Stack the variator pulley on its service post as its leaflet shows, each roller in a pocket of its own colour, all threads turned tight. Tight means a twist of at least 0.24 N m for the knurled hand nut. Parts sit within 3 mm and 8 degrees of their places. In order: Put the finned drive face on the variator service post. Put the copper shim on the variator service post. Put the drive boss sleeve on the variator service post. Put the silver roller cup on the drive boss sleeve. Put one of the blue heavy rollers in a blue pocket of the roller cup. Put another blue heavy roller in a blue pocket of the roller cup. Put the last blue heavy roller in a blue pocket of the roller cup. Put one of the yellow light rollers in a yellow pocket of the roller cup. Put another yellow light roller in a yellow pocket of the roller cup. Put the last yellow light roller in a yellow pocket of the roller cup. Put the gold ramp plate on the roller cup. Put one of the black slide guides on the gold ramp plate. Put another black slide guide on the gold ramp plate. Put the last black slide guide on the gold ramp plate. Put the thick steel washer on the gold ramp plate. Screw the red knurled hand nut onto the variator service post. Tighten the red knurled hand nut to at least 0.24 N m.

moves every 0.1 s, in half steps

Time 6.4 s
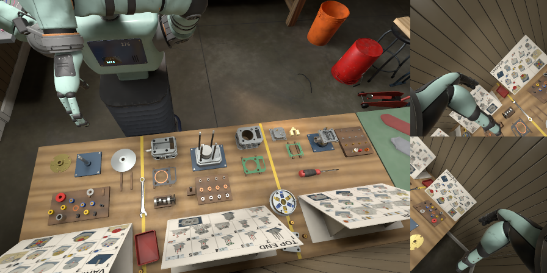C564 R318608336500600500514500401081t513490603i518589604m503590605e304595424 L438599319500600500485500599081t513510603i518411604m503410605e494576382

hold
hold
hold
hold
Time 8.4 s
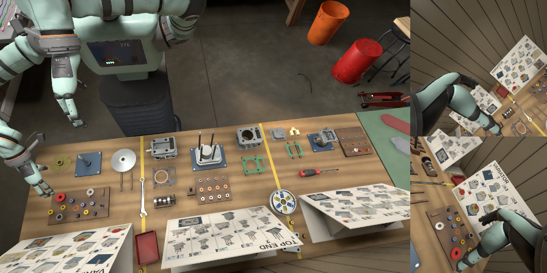C564 R373693299497600502545504411081t513490603i518589604m503590605e306651368 L437600319500600500485500599081t513510603i518411604m503410605e494576382

R566528509494492492500e525546483
R535510508496496495500
R512500506498498497500
hold
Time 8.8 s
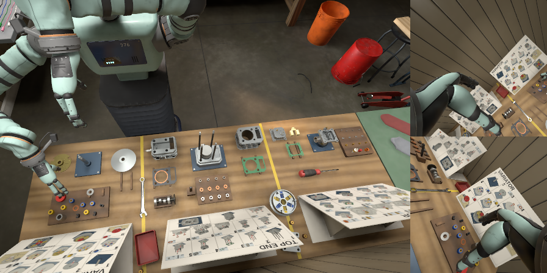C564 R379696300500600500548500412081t513490603i518589604m503590605e309657366 L436599319500600500485500599081t513510603i518411604m503410605e494576382

hold
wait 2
R502494503
hold
hold
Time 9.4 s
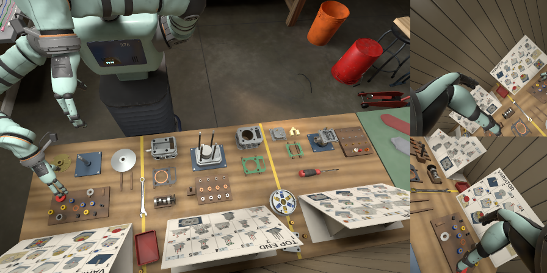C564 R379695300500600500548500412081t513490603i518589604m503590605e309657366 L436600319500600500485500599081t513510603i518411604m503410605e494576382

R512508516499504496500t500501501i500499501m500498500 L502522506498500501500t500499500i500501500m500502500
R522524531497510490500t500507501i500493501m500493500 L501548512497500502500t500493501i500507501m500507500
R534540547493516485500t500511501i500488501m500488500 L503576513495500504500t500489501i500512501m500512500
R543552561492520481500t500515501i500490500m500488500 L502596516494500505500t500485501i500514501m500512500
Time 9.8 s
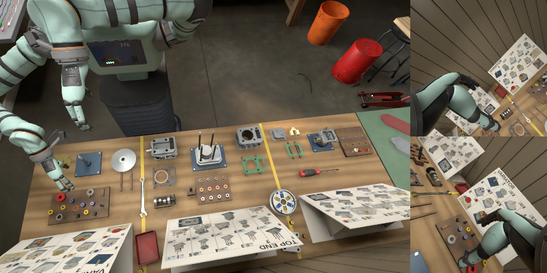C564 R384701306507600497541495409074t513496604i518581607m503583605e308662369 L436610320499600498485502599074t513504604i518418605m503417605e499578381

R548558567491520479500t500513500i500494499m500488500 L501604517492500506500t500487500i500512500m500512500
R549560568491520479500t500512500i500493499m500488500 L501606517493500508500t500488500i500511500m500512500
R548560567489520480500t500512500i500490500m500488500 L501606517495502507500t500488500i500511500m500512500
R545560564488518481500t500506500i500489500m500489500 L501606517494502505500t500498500i500504500m500505500
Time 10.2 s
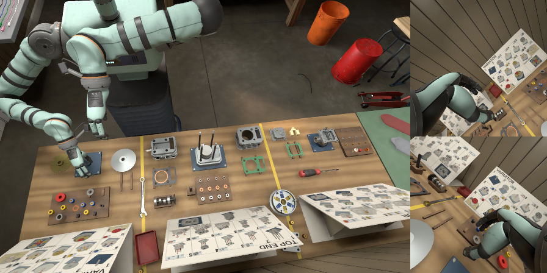C564 R394715320522597488524483404045t513511605i518570606m503568605e311681380 L436635323494599492486507599043t513489605i518433606m504432605e505584377

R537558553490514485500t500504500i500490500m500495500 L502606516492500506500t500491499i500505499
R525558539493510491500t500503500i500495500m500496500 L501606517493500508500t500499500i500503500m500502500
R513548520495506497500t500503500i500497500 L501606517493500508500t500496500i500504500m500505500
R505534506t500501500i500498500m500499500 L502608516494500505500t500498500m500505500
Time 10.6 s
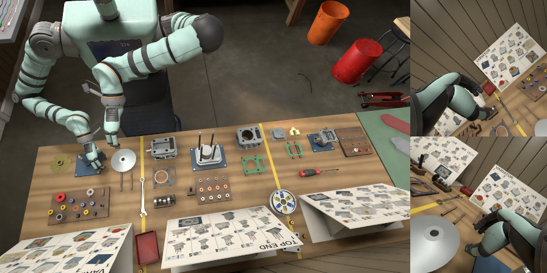C564 R400726329528594481515476404034t513515605i518562606m504562605e317694392 L436656326490599487485511598035t513484604i518437605m504435605e506593370

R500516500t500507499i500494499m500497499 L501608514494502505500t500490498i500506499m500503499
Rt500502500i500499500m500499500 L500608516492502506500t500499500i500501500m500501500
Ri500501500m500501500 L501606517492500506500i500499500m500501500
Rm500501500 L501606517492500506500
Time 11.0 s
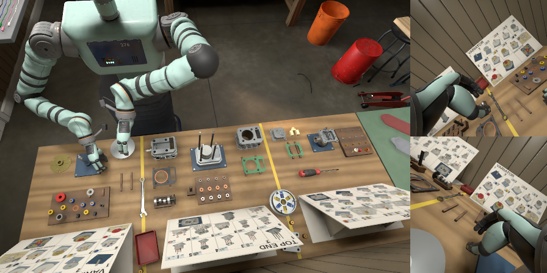C564 R400730328528594481514476404028t513519604i518559605m504560605e317695393 L435684329485597481486517598028t513480604i518441605m504439605e504609361

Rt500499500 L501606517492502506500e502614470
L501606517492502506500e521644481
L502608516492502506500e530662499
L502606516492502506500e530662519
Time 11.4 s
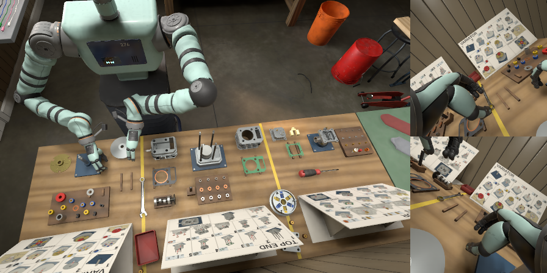C564 R400730328528594481515476404030t513518605i518561605m504560605e317695393 L435708332481595476486521597030t513482604i518439605m504440605e506639357

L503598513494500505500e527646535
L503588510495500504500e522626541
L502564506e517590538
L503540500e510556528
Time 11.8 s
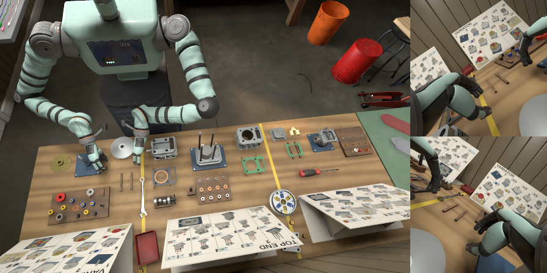C564 R400730329528594481515476404030t513518604i518561605m504560605e317695393 L435727334478594474486524596030t513482604i518439605m504440605e511666365

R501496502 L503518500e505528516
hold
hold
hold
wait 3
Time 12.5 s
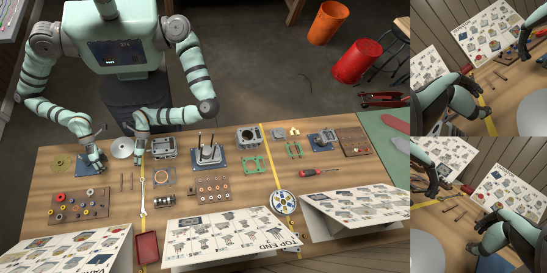C564 R400730328528594481515476404030t513518604i518561605m504560605e317695393 L435730334478594473486524596030t513482604i518439605m504440605e511669367

L501496502
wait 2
R499498524500486500500 L497496522497494500500e500530516
R496496547500470497500 L492496545497486500500e495570539
R495496555500466497500 L486496570498476501500e484614574
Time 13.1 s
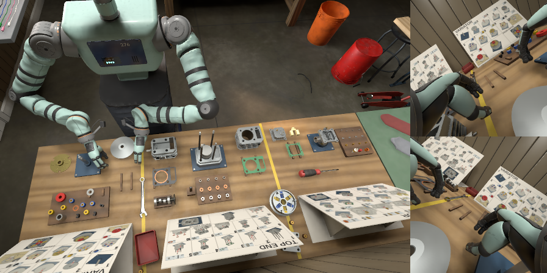C564 R400730333531594484525476406030t513518604i518561605m504560605e313691394 L434729338479594472481525595030t513482604i518439605m504440605e511676371

R495496552500468500500 L484498586500470500500e467640607
R498496532500480500500 L487498574499474498500e460620608
R501498512502492499500 L493498552497480500500e464580587
L498498527497488500500
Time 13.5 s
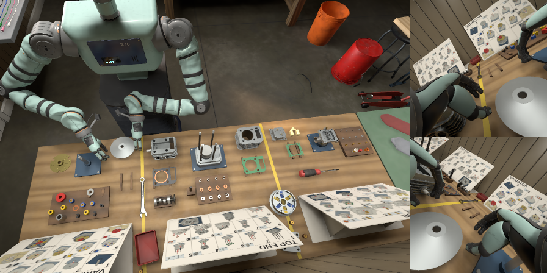C564 R399730341533594489539476411030t513518604i518561605m504560605e307685394 L431729353485594468464524590030t513482604i518439605m504440605e504701392

hold
R500496500 L500500503
hold
hold
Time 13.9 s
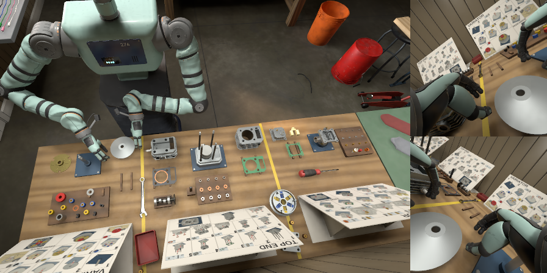C564 R399730340534594490539476411030t513518604i518561605m504560605e307684394 L431729354486593468462525589030t513482604i518439605m504440605e503702394

L502496503
hold
hold
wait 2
R504506502 L501506502
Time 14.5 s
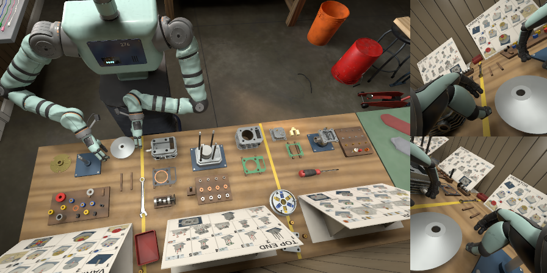C564 R399730340534594489539476411030t513518604i518561605m504560605e307684394 L431729354486593467462525589030t513482604i518439605m504440605e503702394

R504514502498500501500 L500514500501500502500e499506508
R505520503 L498520501e498510517
R505522503 L498522501
R502514503 L500516503
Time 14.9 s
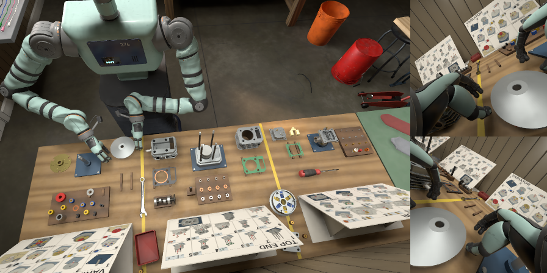C564 R400734340533594489539476411030t513518604i518561605m504560605e309687395 L431734354485594468462524589030t513482604i518439605m504440605e502704396

R502506503 L500506500500498500500
R505502503 L497502500
R507500505 L496502498
R509500505 L493502498
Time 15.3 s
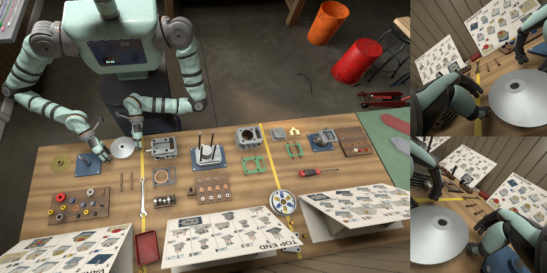C564 R400735341533594489539476411029t512519604i518561605m504560605e309688395 L430735354486594468461524589029t512481604i518439605m504440605e501704396

R511500504 L492502496
R510498503t501498501 L493500498
R507496502 L496498498t502502501
R505488503t503498501 L497488500t504503501
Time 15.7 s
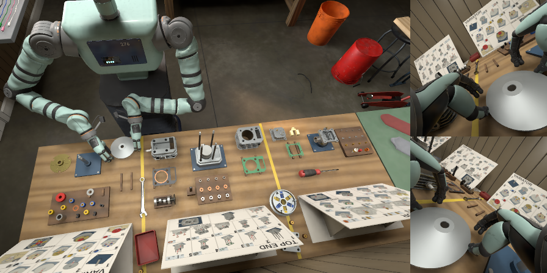C564 R402735341533594489539476411029t510519604i518561605m504560605e310689395 L429735353486594468461524589029t510481604i518439605m504440605e500704396

R502474503t504498500 L497474500
R501452502t505499500 L497454500500502500500t506501500e495498497
R497436502500502500500t506500500 L493436498e489498493
R485434497500508500500t507501500 L484434490498506501500t507499500
